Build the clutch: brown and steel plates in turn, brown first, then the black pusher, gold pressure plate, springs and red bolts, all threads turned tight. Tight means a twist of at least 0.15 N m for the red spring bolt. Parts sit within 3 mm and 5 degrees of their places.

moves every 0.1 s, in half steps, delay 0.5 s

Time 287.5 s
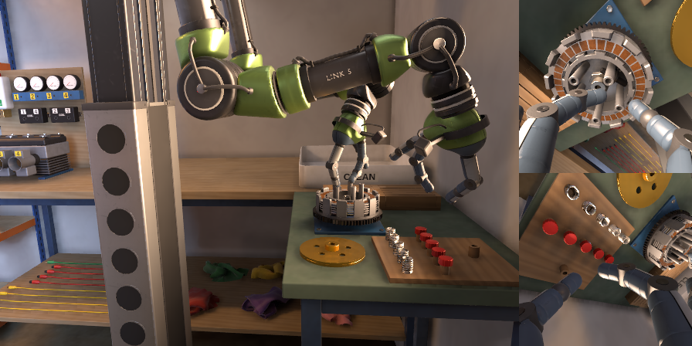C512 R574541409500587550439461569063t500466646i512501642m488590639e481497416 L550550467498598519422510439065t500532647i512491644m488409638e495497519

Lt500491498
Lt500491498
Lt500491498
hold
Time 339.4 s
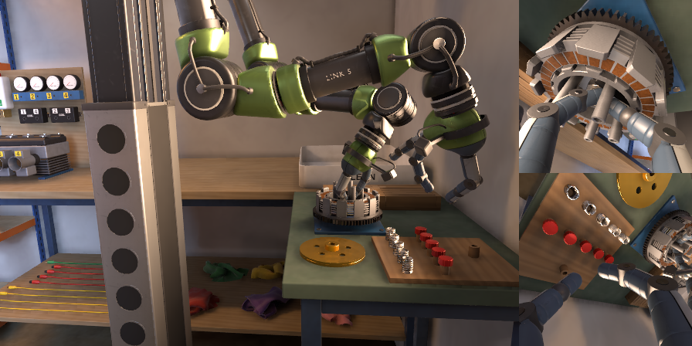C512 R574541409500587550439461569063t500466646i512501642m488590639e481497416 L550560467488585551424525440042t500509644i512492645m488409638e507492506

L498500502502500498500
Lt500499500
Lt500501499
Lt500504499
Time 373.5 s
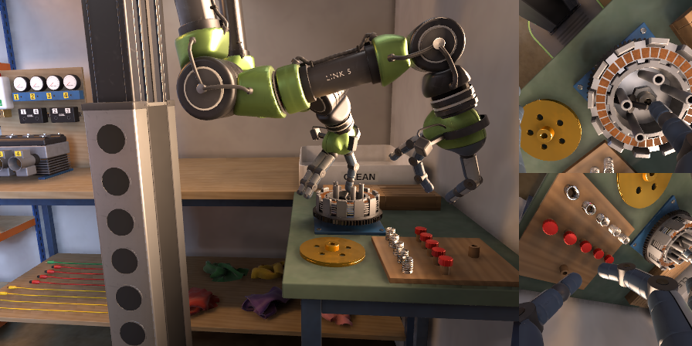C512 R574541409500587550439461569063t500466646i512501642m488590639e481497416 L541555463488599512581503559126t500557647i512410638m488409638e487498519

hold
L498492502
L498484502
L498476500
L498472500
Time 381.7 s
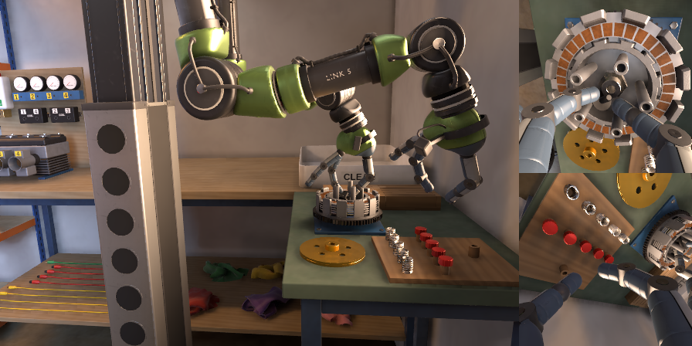C512 R574541409500587549439461569063t500466646i512501642m488590639e481497416 L551558468483599501597517480051t500516646i512485647m488409638e480498530

Lt500497500i500508497
Lt500491497
Li500508497
Lt500494498i500508497
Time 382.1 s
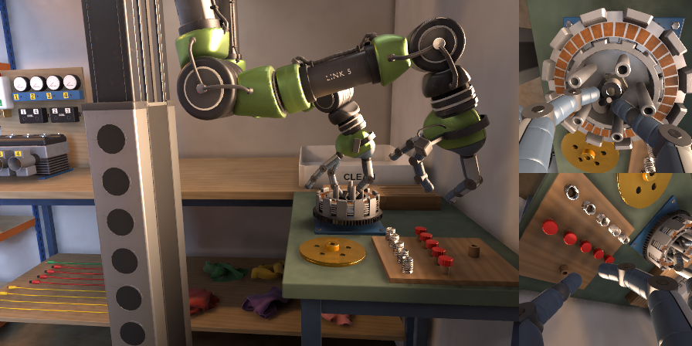C512 R574541409500587549439461569063t500466646i512501642m488590639e481497416 L551559468484599501597516481052t500516646i512485647m488409638e480498530

hold
Li500507497
Li500506497
hold
hold
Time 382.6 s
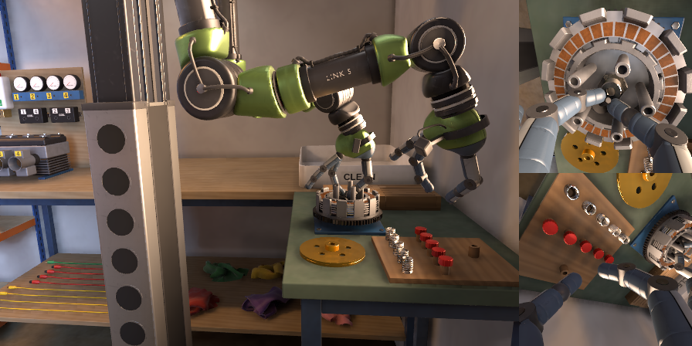C512 R574541409500587550439461569063t500466646i512501642m488590639e481497416 L551559468484599501597516481043t500510644i512492644m488409638e480498530

hold
L500496500
hold
L500492500
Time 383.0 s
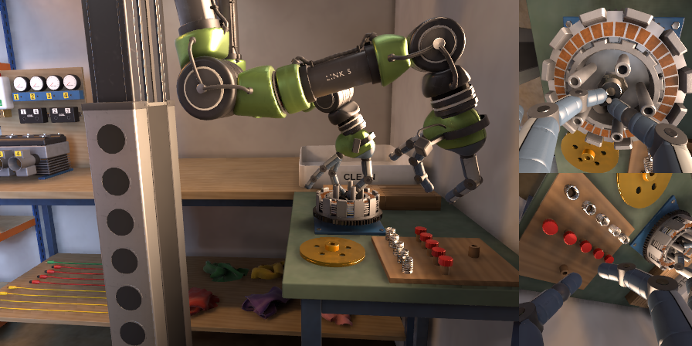C512 R574541409500587549439461569063t500466646i512501642m488590639e481497416 L551559468484599501597516481043t500511644i512493644m488409638e480498530

L498492500
L498490500
L498488500
L498488500
L498488500
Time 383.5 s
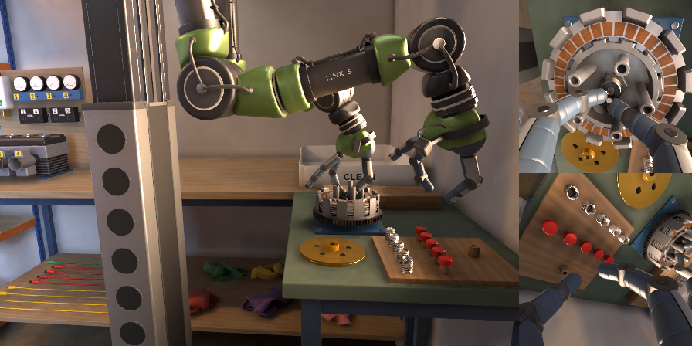C512 R574541409500587549439461569063t500466646i512501642m488590639e481497416 L551559468484599501597516481043t500511645i512493644m488409638e480498530

L500490502
L500492502
hold
hold
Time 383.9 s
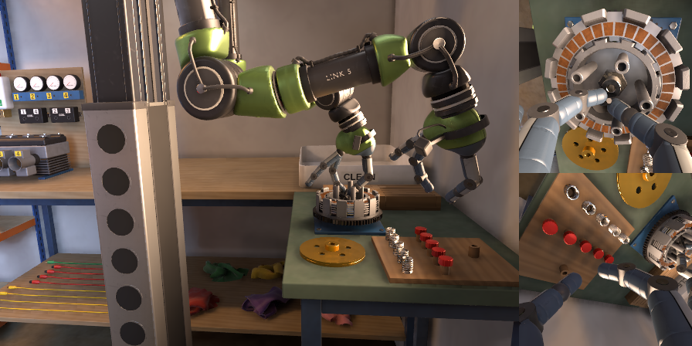C512 R574541409500587549439461569063t500466646i512501642m488590639e481497416 L551557468484599501597516481043t500511645i512493644m488409638e480498530

hold
L498496500
L498492502
L500488502
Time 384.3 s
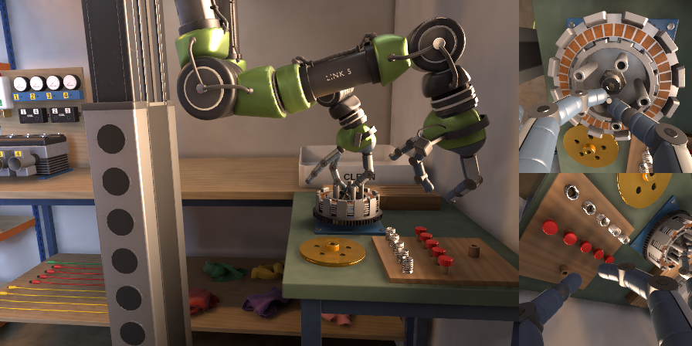C512 R574541409500587549439461569063t500466646i512501642m488590639e481497416 L551556468484599501597516481043t500511645i512493644m488409638e480498530

L501484504
L503480506
L505476507
L505470509
L505464509
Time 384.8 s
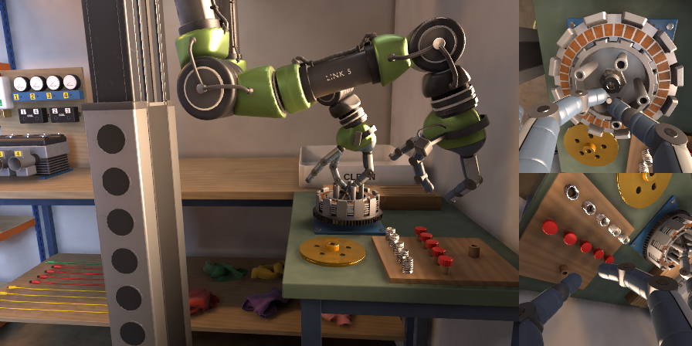C512 R574541409500587549439461569063t500466646i512501642m488590639e481497416 L551555468484599501597516481043t500511645i512493644m488409638e480498530

L505454507
L505450505
L509454507497496504500
L515464508491490509500
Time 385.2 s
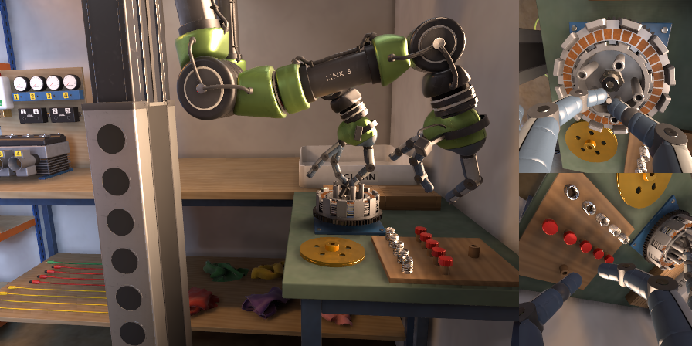C512 R574541409500587549439461569063t500466646i512501642m488590639e481497416 L552552469484599501597516481043t500511645i512493644m488409638e480498530

L523480507484482514500
L527492509478474519500
L530502510475470521500
L532504512473470522500
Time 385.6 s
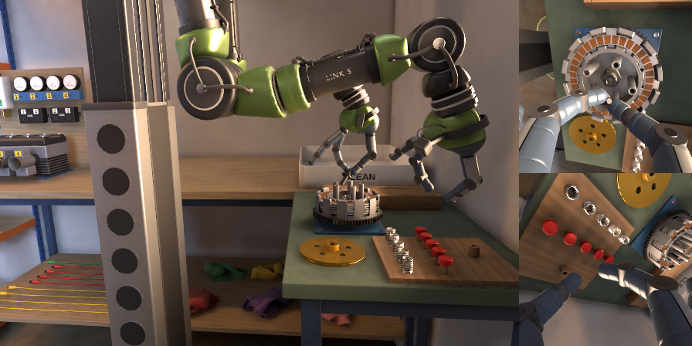C512 R574541409500587549439461569063t500466646i512501642m488590639e481497416 L553544470484599501597516481043t500511645i512493644m488409638e480498530

L532506510473470522500
L532506510473470522500
L532506510473470522500
L532504510473470522500
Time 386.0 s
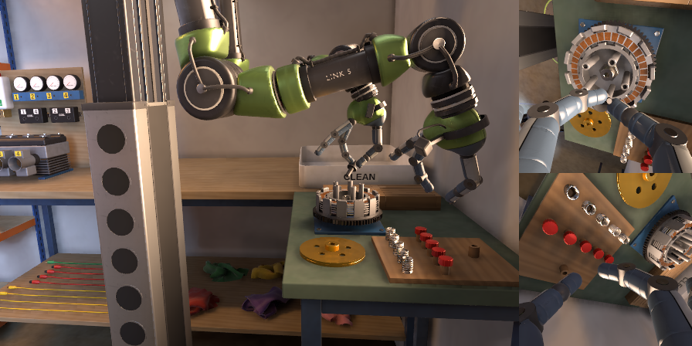C512 R574541409500587550439461569063t500466646i512501642m488590639e481497416 L557541471475596489597524490043t500511645i512493644m488409638e483498528

L532504510473470522500
L532504510473470522500
L530506510471470522500
L530508510473470522500
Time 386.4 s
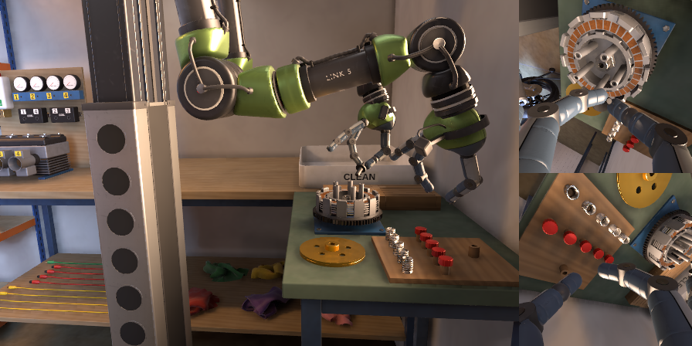C512 R574541409500587549439461569063t500466646i512501642m488590639e481497416 L563542472467589468593536503043t500511645i512493644m488409638e487498526

L530506510473470522500
L529506508473470522500
L527506509473470522500
L527508509473472522500
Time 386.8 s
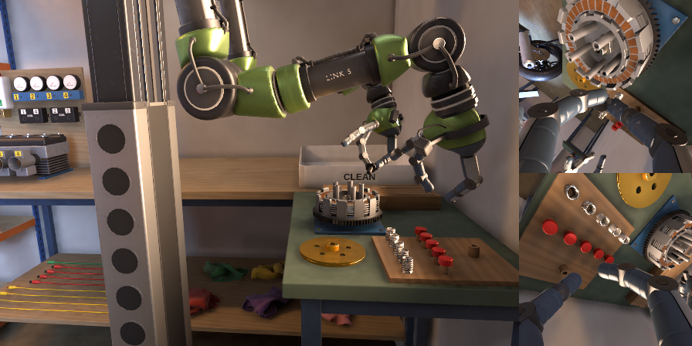C512 R574541409500587549439461569063t500466646i512501642m488590639e481497416 L569542473463576447586550512043t500511645i512493644m488409638e491498526

L525512507474474519500
L521518503476474519500
L516522500478476517500
L514524500480476517500
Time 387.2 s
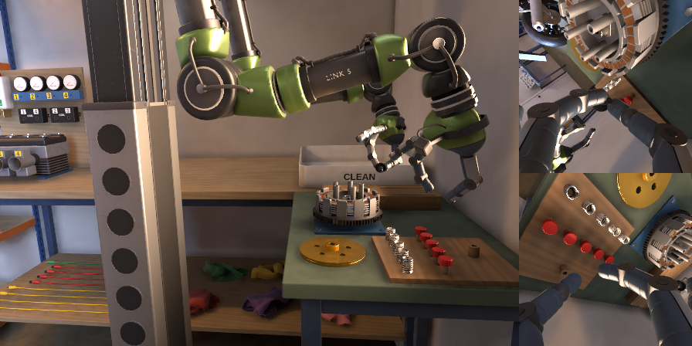C512 R574541409500587549439461569063t500466646i512501642m488590639e481497416 L574543474465560428575564517043t500511645i512493644m488409638e495497526

L516524500480478517500
L514524500480478517500
L514520500482480514500
L510518499484482514500
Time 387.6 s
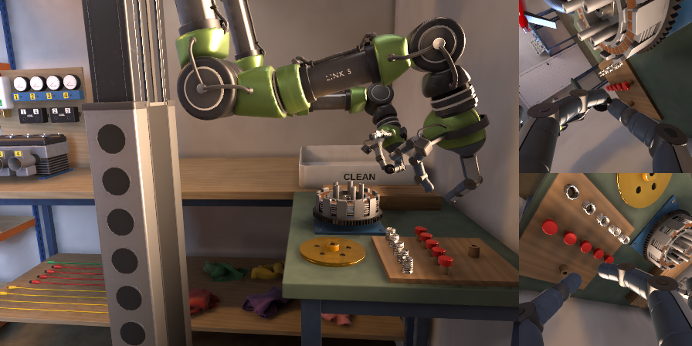C512 R574541409500587549439461569063t500466646i512501642m488590639e481497416 L579546475471544415563575518043t500511645i512493644m488409638e498497527

L506510499489488509500
L502504500
hold
hold
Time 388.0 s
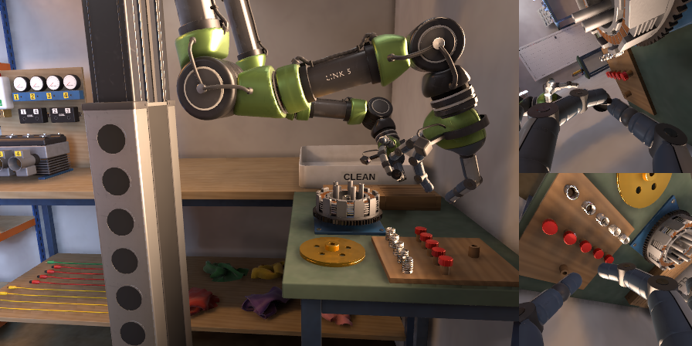C512 R574541409500587549439461569063t500466646i512501642m488590639e481497416 L582550474479530407553584515043t500511645i512493644m488409638e500497528

hold
hold
hold
hold
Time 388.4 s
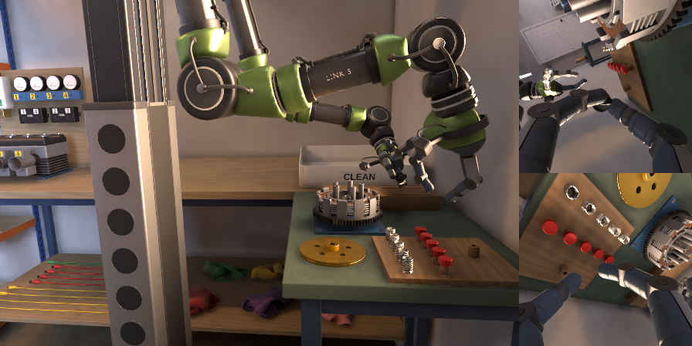C512 R574541409500587549439461569063t500466646i512501642m488590639e481497416 L584552474484523404547587514043t500511645i512493644m488409638e502496528

hold
Rt500509500i500508503
hold
Rt500509500i500508503
Rt500506500i500507502 L498500498
Ri500507502
Ri500507501
Ri500507501 L498498500
Ri500506501
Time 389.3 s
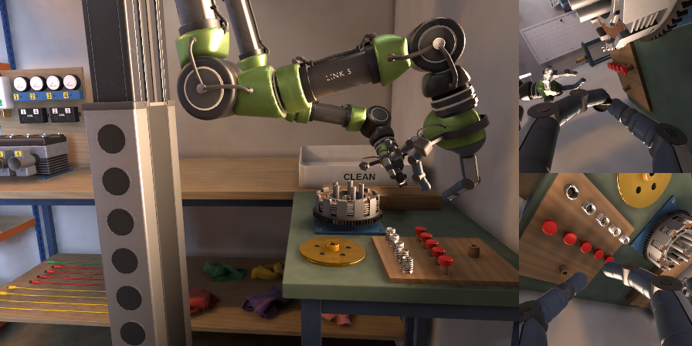C512 R574541409500587549439461569058t500473646i512507644m488590639e481497416 L584552474484524404547587514043t500511645i512493644m488409638e502496528

Ri500505501
hold
Ri500502500
hold
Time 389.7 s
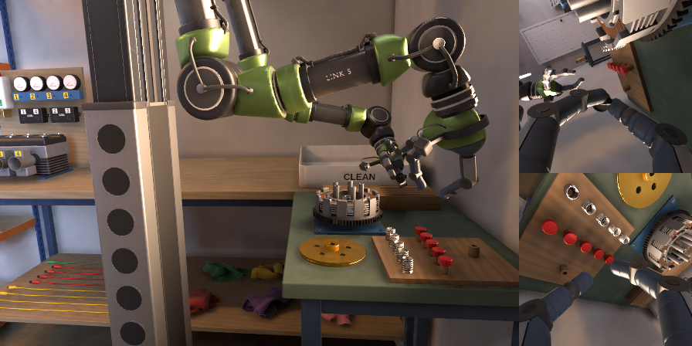C512 R574541409500587549439461569058t500478646i512515646m488590639e481497416 L584552474484524404547587514043t500511645i512493644m488409638e502496528

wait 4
R498498498
hold
hold
hold
R500500514509506505500
R504504528517512508500
R507506539526518513500
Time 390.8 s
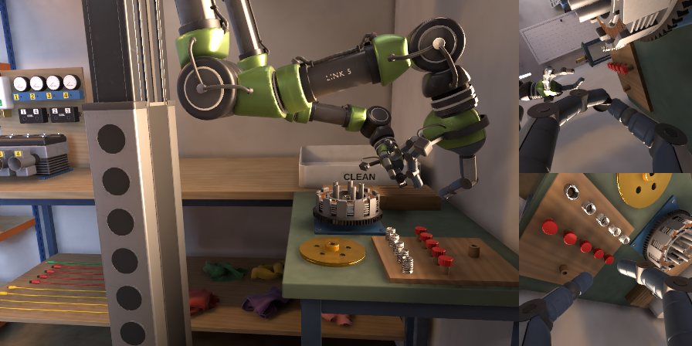C512 R574541409500587549439461569061t500478646i512521647m488590639e481497416 L584552474484524404547587514043t500511645i512493644m488409638e502496528

R510508545530522516500
R510508549535524518500
R511508551535524518500
R509508551534524516500
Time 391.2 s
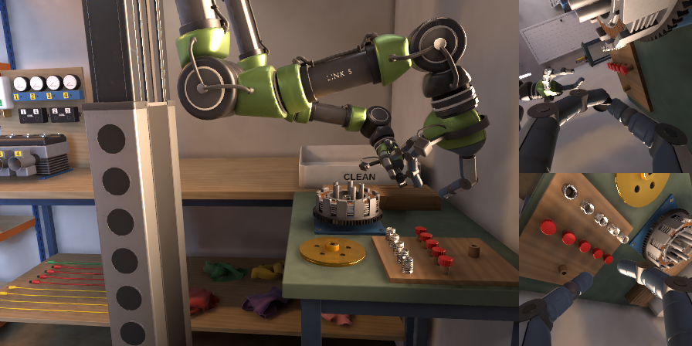C512 R575541410500586552441458569061t500478646i512521647m488590639e481497416 L583552474484524404547587514043t500511645i512493644m488409638e502496528

R509508551534524516500
R509508551534524516500
R509508551534524516500
R509508551534524516500
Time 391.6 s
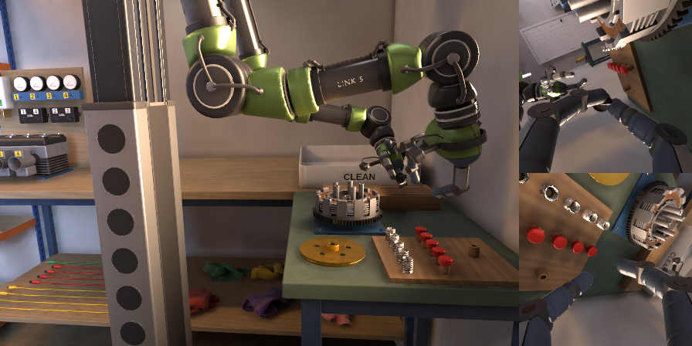C512 R577542418500575567454441566061t500478646i512521647m488590639e484497415 L584552474484524404547587514043t500511645i512493644m488409638e502496528

R509508551535524518500
R509508551535524518500
R509510551535524518500
R509510551534524516500
